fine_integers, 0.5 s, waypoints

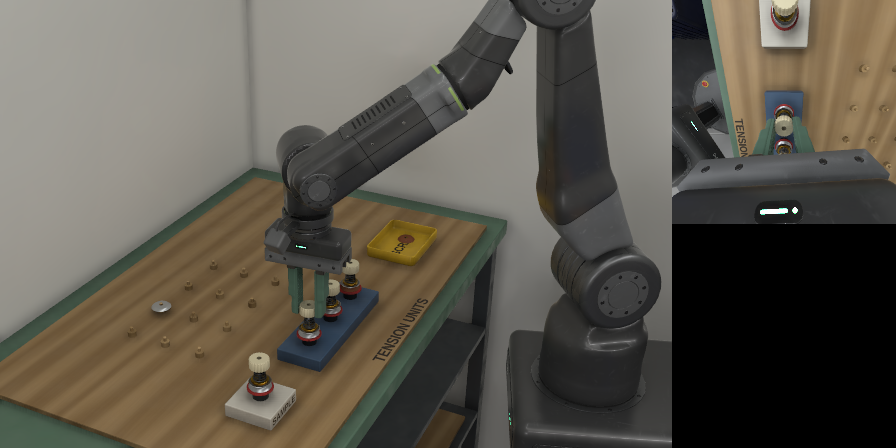R 469 64 92, 0 0 -100, 98 -22 0, 24. Camera 285 1140 780, 12 -88 -46, -99 -14 0
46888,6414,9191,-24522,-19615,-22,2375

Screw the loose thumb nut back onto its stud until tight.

46886,6342,9134,-30342,-8172,-23,1300
